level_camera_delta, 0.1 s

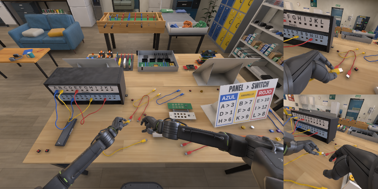R 5 588 280, -52 85 -9, -16 0 99, 17, tips 13 19 105, 13 60 105, 6 36 62, -8 34 56, -18 33 50. L -102 657 350, 65 67 36, 49 -1 -87, 4, tips 13 -27 104, 13 -48 106, 6 -38 53, -9 -36 47, -18 -35 43. Base. Head 0 48. Camera 741, 0 75 67, 100 0 0

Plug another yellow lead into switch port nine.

R521528469500508500501t500500500m500500499r500500500l500500500 L479493514501496500496t501487496i502512496m500500500r500500500l500500500 B500500500
